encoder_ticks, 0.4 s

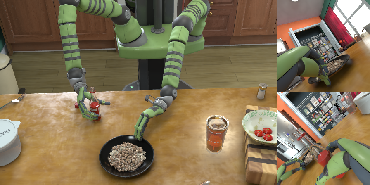R joints 39 38 7 107 119 45 -92, 712 -391 55, 55 78 -31, 81 -58 -1, 86, tips 15 -9 143, 23 91 144, 6 92 143. L joints -33 83 -26 51 -24 -30 28, 891 -238 28, 57 -44 -69, -55 43 -72, 17, tips 15 -25 147, 23 -57 143, 6 -57 143. Torso joints 366. Camera 1958 -346 1139, -77 8 -63, 13 99 -3
2489,2475,2132,3270,3404,2565,1005,86,15,-9,143,23,91,144,6,92,143,1674,2996,1754,2623,1770,1704,2367,17,15,-25,147,23,-57,143,6,-57,143,366

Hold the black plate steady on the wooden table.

2488,2476,2132,3270,3406,2564,1003,74,15,-2,144,23,82,144,6,84,143,1676,3001,1755,2614,1768,1707,2369,15,15,-25,146,23,-53,144,6,-53,144,366
